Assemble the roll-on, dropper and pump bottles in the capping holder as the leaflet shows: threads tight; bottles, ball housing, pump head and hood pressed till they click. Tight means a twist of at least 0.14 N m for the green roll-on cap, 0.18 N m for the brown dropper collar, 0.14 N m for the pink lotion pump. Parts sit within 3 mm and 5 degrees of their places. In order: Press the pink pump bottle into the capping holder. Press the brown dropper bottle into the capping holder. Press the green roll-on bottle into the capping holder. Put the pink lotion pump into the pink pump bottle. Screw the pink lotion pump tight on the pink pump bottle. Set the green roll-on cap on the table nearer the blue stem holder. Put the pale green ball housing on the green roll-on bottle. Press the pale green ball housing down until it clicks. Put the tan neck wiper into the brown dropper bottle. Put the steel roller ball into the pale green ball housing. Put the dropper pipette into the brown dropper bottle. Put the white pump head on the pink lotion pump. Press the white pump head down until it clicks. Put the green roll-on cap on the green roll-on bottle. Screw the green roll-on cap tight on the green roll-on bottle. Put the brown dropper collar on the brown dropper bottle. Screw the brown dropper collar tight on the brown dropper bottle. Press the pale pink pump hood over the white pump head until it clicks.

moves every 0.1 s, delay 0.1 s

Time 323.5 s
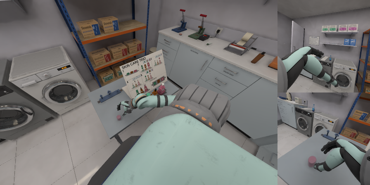C551 R471646324463586466433500574044t513511605i520567605m505568605e577602319 L372546194491546588591540489080t513510603i518411604m503411605e450572117 E451551

R499502500
hold
hold
R497506498
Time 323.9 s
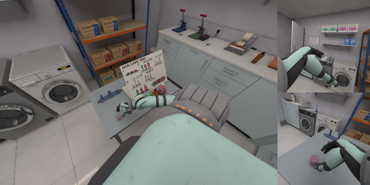C551 R470649324463586464430500572044t513511605i520567605m505568605e576602320 L372546194491546588591540489080t513510603i518411604m503411605e450572117 E451551

R495512495t500503500i500498500m500497500
R494513494i500499500m500499500
R494513494t500509499i500496500m500496500
R495511496t500501500i500500501m500500501
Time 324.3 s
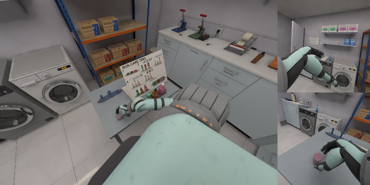C551 R468653322463586464430500572041t513513605i520566605m505566605e574605318 L372546194491546588591540489080t513510603i518411604m503411605e450572117 E451551

R496508497t500507499i500496500m500496500
R498504499t500498500i500499500m500499500
hold
hold
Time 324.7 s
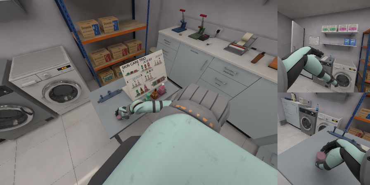C551 R467657320463586464430500572034t513517604i520563605m505564605e572608316 L372546194491546588591540489080t513510603i518411604m503411605e450572117 E451551

R500499500t500502500i500497500m500497500
Rt500504500i500495500m500495500
hold
Rt500504500i500495500m500495500
Rt500503500i500495500m500495500
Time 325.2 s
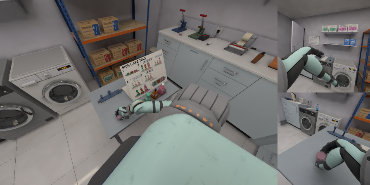C551 R467657320463586464430500572028t513519604i520560605m505560605e572608316 L372546194491546588591540489080t513510603i518411604m503411605e450572117 E451551

Rt500498500i500495500m500495500
Rt500504499i500499499m500499499
Rt501512497i499497498m500497498
Rt501521495i499494498m500495497
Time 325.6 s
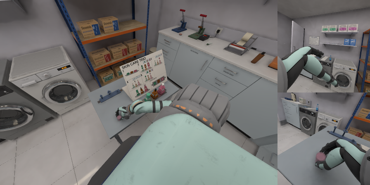C551 R467657320463586464430500572026t513517604i520556605m505556606e572608316 L372546194491546588591540489080t513510603i518411604m503411605e450572117 E451551

Ri499492498m500493497
Ri499491498m499491497
Ri499490498m499490497
hold
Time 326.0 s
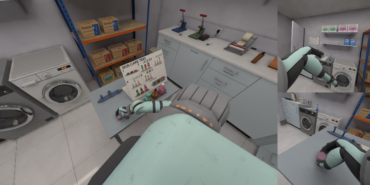C551 R467657320463586464430500572023t513522604i520557605m506558605e572608316 L372546194491546588591540489080t513510603i518411604m503411605e450572117 E451551

hold
hold
R501491501
R502482502500501500500
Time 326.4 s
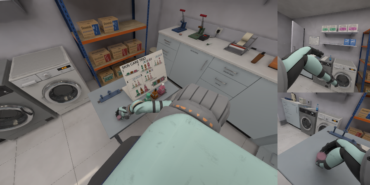C551 R467657320463586464430500572023t513521604i520557605m505557605e572608316 L372546194491546588591540489080t513510603i518411604m503411605e450572117 E451551

R508476507500504500500
R516471512500508500500
R525472518500513500500
R533476523500517500500e528485488
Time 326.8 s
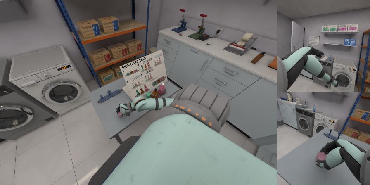C551 R470647323461586466435500576023t513521604i520556605m505557605e577605316 L372546194491546588591540489080t513510603i518411604m503411605e450572117 E451551

R537480525500518500500
R537484526500518500500
R538486527500519500500
R538487527500519500500
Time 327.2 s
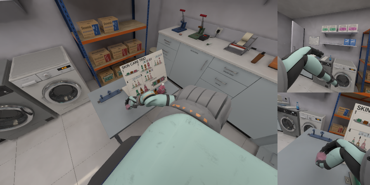C551 R485639334454586477457501590023t513521604i520556605m505557605e588598310 L372546194491546588591540489080t513510603i518411604m503411605e450572117 E451551

R538488527500519500500
R538488527501520500500
R538488527501520499500
R537487527500519499500e511492484
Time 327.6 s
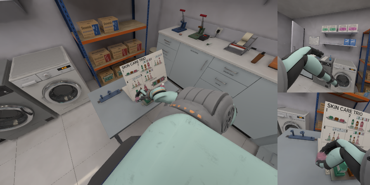C551 R501633345449585491484500599023t513521604i520556605m505557605e597593300 L372546194491546588591540489080t513510603i518411604m503411605e450572117 E451551

R537487527500519500500e510491487
R537488527500520500500e507494487
R538488528500520500500e505496489
R538487528501519499500e504497491
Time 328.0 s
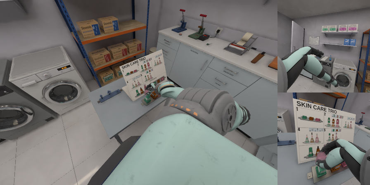C551 R518627357448585506513501599023t513521604i520556605m505557605e602589294 L372546194491546588591540489080t513510603i518411604m503411605e450572117 E451551

R537488527501519499500e502499494
R537488527500520500500e501500497
R538490528500520500500e499501500
R538494529500519499500e498502502
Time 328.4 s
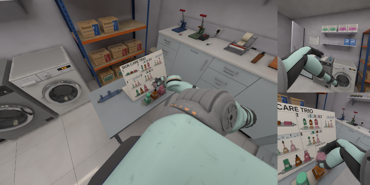C551 R534622369452585520540501592023t513521604i520556605m505557605e603587292 L372546194491546588591540489080t513510603i518411604m503411605e449572117 E451551

R533501526500516499500e497504502
R528509521500512499500e496506501
R517515514500507500500e496509498
R507516506500504500500e495509497
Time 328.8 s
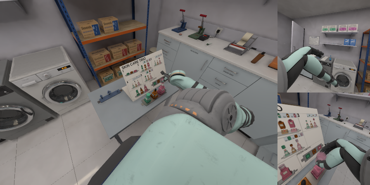C551 R549623380458586530560501580023t513521604i520556605m505557605e602589292 L372546194490546588591540489080t513510603i518411604m503411605e449572117 E451551

R502510502
hold
hold
hold
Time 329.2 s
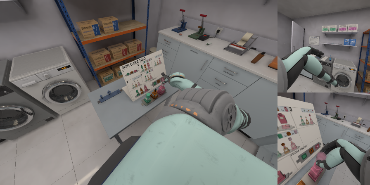C551 R551627382459586532563501578023t513521604i520556605m505557605e601591292 L372546194490546588591540489080t513510603i518411604m503411605e449572117 E451551

hold
hold
R498499501
hold
R499499501
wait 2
R499504501500500498500
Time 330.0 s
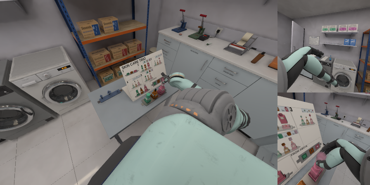C551 R551627382459586532563501578023t513521604i520556605m505557605e601591292 L372546194490546588591540489080t513510603i518411604m503411605e450572117 E451551

R499508502500500496500t502517495m500492497
R499509502
R498508501
R499506501
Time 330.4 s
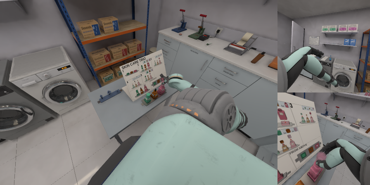C551 R551630382462587532563499578023t513521604i520556605m505557605e600593292 L372546194490546588591540489080t513510603i518411604m503411605e449572117 E451551

R499505500
hold
R500500501
hold
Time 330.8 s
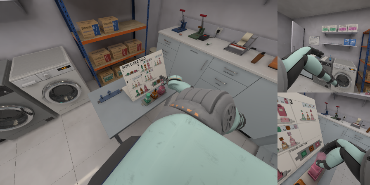C551 R551633382462587532563499578023t513521604i520556605m505557605e599594292 L372546194490546588591540489080t513510603i518411604m503411605e449572117 E451551

hold
R499500501499500499500
hold
R499501500
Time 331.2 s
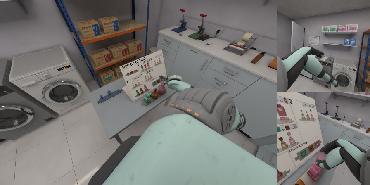C551 R551633382463587531563499578023t513521604i520556605m505557605e599594292 L372546194490546588591540489080t513510603i518411604m503411605e449572117 E451551

R499502500
R499502501
R499502501
R500502501
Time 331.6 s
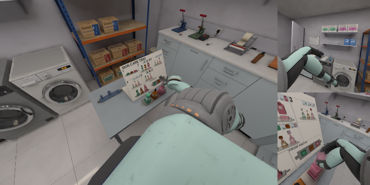C551 R551634382463588531563499578023t513521604i520556605m505557605e599594292 L372546194490546588591540489080t513510603i518411604m503411605e450572117 E451551

hold
hold
hold
Rt503528489i498485495m500486495
R499501501t505540479i497478491m499480491
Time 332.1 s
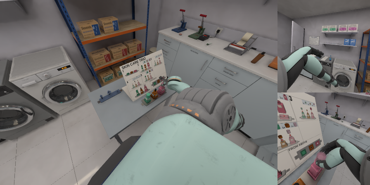C551 R551635382463588531563499578023t513521604i520556605m505557605e598595292 L372546194490546588591540489080t513510603i518411604m503411605e450572117 E451551

R499503501t506540478
R499505500t506542477i496476490m499478490
R499509501t505541477
R499513501m501478489
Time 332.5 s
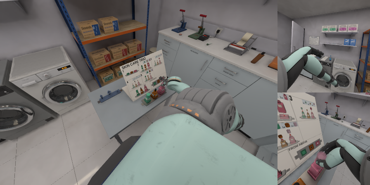C551 R551635382463587532563498578021t514523604i522556605m503557605e598595292 L372546194491546588591540489080t513510603i518411604m503411605e450572117 E451551

R499516501i495477490m506480490e499503500
R499518502e498503500
hold
R500515502
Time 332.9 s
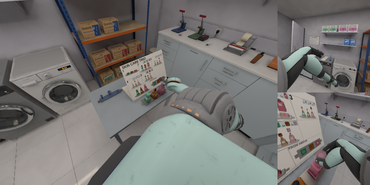C551 R551637383463587533562497578020t518525603i514559605m498555604e598596294 L372546194491546588591540489080t513510603i518411604m503411605e449572118 E451551

hold
hold
R500509502
R499504502
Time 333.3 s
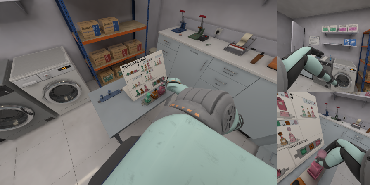C551 R551637383464587533562496578019t520524603i513558605m499555603e598596293 L372547195491546588591540489080t513510603i518411604m503411605e450572118 E451551

R499500502
R499497502
R499496502
R500495501
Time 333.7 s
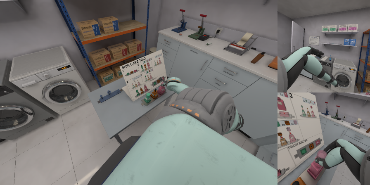C551 R551637382464588531562498578020t519524603i513558605m498554605e598595292 L372546194491546588591540489080t513510603i518411604m503411605e449572117 E451551

hold
hold
Rt500532485i504479493m506484492
Rt500512497i502493499m502495498
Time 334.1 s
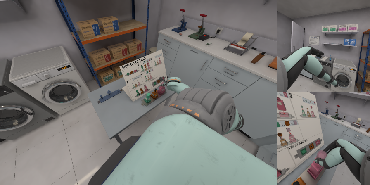C551 R551636382464588531563499578020t518524604i513558605m498554605e598595291 L372546194490546588591540489080t513510603i518411604m503411605e450572116 E451551

Rt500499500i499500500m499500500
Rt499499500i497502500m497501500
Rt499499499m498503500
Rt500499499i499502500m499503500
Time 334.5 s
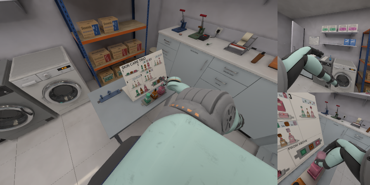C551 R551636382463588531563499578024t518521604i514559605m498555605e598595292 L372546194490546588591540489080t513510603i518411604m503411605e449572117 E451551

Rt498494500i501506500m501507500
Rt496492500i503508500m504507500
Rt496494501i504507500m506506500
Rt496497500i504502500
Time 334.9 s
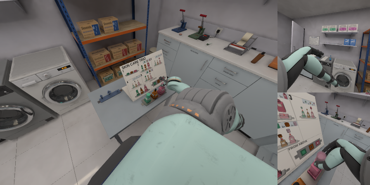C551 R551636382463588531563499578037t516515604i515566605m500562605e598595292 L372546194490546588591540489080t513510603i518411604m503411605e450572117 E451551

Ri503499500m503502500
Rt499501500i503497500m502501500
hold
R499499501
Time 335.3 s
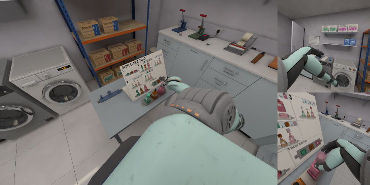C551 R551636382463588531563499578039t513514604i519566605m504565605e598595292 L372546194490546588591540489080t513510603i518411604m503411605e450572117 E451551

Rt499500500m501500500
R499498501
R499490501
R499480499
R498471490e509488498
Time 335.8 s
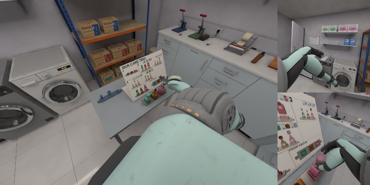C551 R551633382463588531563499578038t513514604i520565605m505565605e599594292 L372546194490546588591540489080t513510603i518411604m503411605e449572117 E451551

R496467480e512486492
R495470469
R494475463
R495481467
